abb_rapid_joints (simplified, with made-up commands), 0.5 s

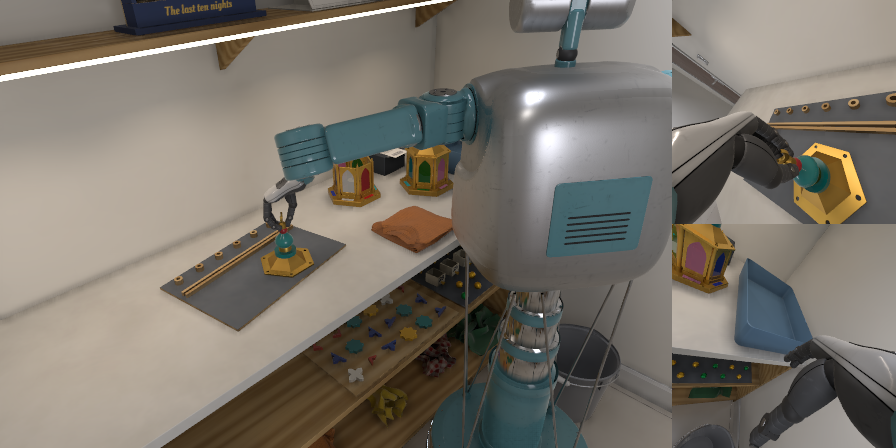R joints 10 26 -5 139 19 -101 23, 399 -253 142, 0 0 -100, 100 0 0, 96, tips 15 -12 123, 21 106 124, 4 106 125. L joints 95 116 -112 126 43 -88 117, 207 598 128, 0 -1 -100, 15 -99 1, 8, tips 16 -36 124, 21 -60 125, 4 -58 125. Torso joints 348. Base. Camera -878 512 733, 87 -4 -50, -8 -100 -6
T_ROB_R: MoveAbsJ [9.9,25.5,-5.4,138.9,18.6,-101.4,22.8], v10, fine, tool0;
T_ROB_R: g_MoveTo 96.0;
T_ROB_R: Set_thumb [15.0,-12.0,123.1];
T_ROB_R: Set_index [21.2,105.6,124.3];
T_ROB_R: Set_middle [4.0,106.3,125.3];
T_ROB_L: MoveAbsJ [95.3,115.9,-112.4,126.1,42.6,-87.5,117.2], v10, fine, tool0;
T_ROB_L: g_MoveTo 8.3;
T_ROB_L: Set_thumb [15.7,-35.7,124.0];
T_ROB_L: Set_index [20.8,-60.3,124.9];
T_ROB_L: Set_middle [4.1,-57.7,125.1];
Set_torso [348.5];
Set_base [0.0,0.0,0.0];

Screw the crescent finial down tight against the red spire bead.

T_ROB_R: MoveAbsJ [10.0,25.5,-5.5,138.8,18.5,-101.4,22.8], v10, fine, tool0;
T_ROB_L: MoveAbsJ [78.7,130.0,-107.2,123.7,44.3,-33.8,62.1], v150, fine, tool0;
T_ROB_L: g_MoveTo 0.0;
T_ROB_L: Set_thumb [16.7,-52.1,118.1];
T_ROB_L: Set_index [20.0,-49.8,120.8];
T_ROB_L: Set_middle [4.8,-52.2,122.6];
Set_base [-0.1,0.1,0.0];
